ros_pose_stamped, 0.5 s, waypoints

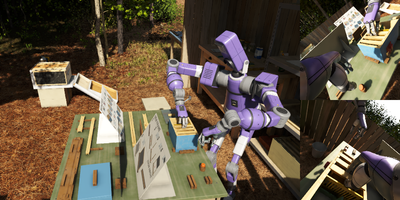R 488 -137 135, 7 8 -99, 63 77 10, 17, tips 15 30 125, 24 62 126, 6 62 126, -10 43 56. L 604 117 177, 0 0 -100, -45 89 0, 33, tips 15 -23 125, 23 -70 125, 6 -70 126, -10 -40 66. Base. Camera 1627 635 988, -65 -62 -44, -69 72 1
right_pose: {position: {x: 0.4883, y: -0.1371, z: 0.1346}, orientation: {x: 0.333, y: 0.941, z: 0.047, w: 0.020}}
right_gripper: {position: 0.0173}
right_thumb: {thumb_x: 0.0151, thumb_y: 0.0298, thumb_z: 0.1247}
right_index: {index_x: 0.0242, index_y: 0.0618, index_z: 0.1261}
right_middle: {middle_x: 0.0058, middle_y: 0.0625, middle_z: 0.1257}
right_ring: {ring_x: -0.0098, ring_y: 0.0429, ring_z: 0.0557}
left_pose: {position: {x: 0.6043, y: 0.1171, z: 0.1775}, orientation: {x: 0.233, y: -0.973, z: -0.001, w: 0.001}}
left_gripper: {position: 0.0326}
left_thumb: {thumb_x: 0.0148, thumb_y: -0.0228, thumb_z: 0.1247}
left_index: {index_x: 0.0234, index_y: -0.0704, index_z: 0.1254}
left_middle: {middle_x: 0.0062, middle_y: -0.0704, middle_z: 0.1257}
left_ring: {ring_x: -0.0099, ring_y: -0.0404, ring_z: 0.0661}
base: {forward: 0.0000, left: 0.0000, turn_left: 0.000}

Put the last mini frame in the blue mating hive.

right_pose: {position: {x: 0.4869, y: -0.1387, z: 0.1347}, orientation: {x: 0.333, y: 0.941, z: 0.047, w: 0.020}}
right_gripper: {position: 0.0228}
right_thumb: {thumb_x: 0.0150, thumb_y: 0.0274, thumb_z: 0.1246}
right_index: {index_x: 0.0236, index_y: 0.0649, index_z: 0.1257}
right_middle: {middle_x: 0.0058, middle_y: 0.0653, middle_z: 0.1253}
right_ring: {ring_x: -0.0098, ring_y: 0.0423, ring_z: 0.0556}
left_pose: {position: {x: 0.6041, y: 0.1171, z: 0.1776}, orientation: {x: 0.233, y: -0.973, z: -0.001, w: 0.001}}
left_gripper: {position: 0.0331}
left_thumb: {thumb_x: 0.0149, thumb_y: -0.0225, thumb_z: 0.1247}
left_index: {index_x: 0.0234, index_y: -0.0705, index_z: 0.1254}
left_middle: {middle_x: 0.0062, middle_y: -0.0710, middle_z: 0.1259}
left_ring: {ring_x: -0.0100, ring_y: -0.0404, ring_z: 0.0662}
